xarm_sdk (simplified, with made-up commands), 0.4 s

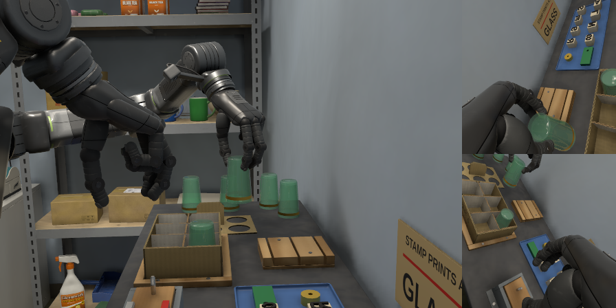R 437 -249 194, 0 0 -100, 81 59 0, 47, tips 15 16 124, 24 78 126, 6 78 126, -10 40 66, -21 39 60. L 585 79 168, 0 0 -100, -71 70 0, 35, tips 15 -21 124, 24 -70 126, 6 -71 125, -10 -41 57, -21 -40 52. Base. Camera 551 -802 328, 2 99 -16, 100 -3 -2
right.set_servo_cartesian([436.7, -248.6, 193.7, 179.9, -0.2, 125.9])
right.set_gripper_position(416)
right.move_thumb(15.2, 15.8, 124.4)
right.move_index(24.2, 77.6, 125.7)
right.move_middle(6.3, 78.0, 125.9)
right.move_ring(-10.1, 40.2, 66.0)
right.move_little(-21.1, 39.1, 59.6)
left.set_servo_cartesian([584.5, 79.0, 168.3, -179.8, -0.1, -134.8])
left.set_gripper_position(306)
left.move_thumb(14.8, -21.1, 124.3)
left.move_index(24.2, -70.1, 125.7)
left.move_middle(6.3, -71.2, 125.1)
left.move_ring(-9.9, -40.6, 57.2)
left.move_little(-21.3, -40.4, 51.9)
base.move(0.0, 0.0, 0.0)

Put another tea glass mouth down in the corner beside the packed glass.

right.set_servo_cartesian([436.5, -248.5, 194.0, 179.9, -0.2, 126.0])
right.set_gripper_position(417)
right.move_thumb(15.3, 15.7, 124.4)
right.move_index(24.1, 77.7, 125.7)
right.move_middle(6.3, 78.2, 125.8)
right.move_ring(-10.2, 40.5, 65.3)
right.move_little(-21.2, 39.1, 59.5)
left.set_servo_cartesian([522.3, 11.0, 204.1, -179.9, -0.1, -134.8])
left.set_gripper_position(177)
left.move_thumb(16.4, -37.8, 120.7)
left.move_index(22.9, -60.6, 123.6)
left.move_middle(6.1, -63.4, 122.9)
left.move_ring(-10.3, -41.9, 56.2)
left.move_little(-21.1, -40.8, 51.0)
base.move(0.0, -0.2, 0.0)
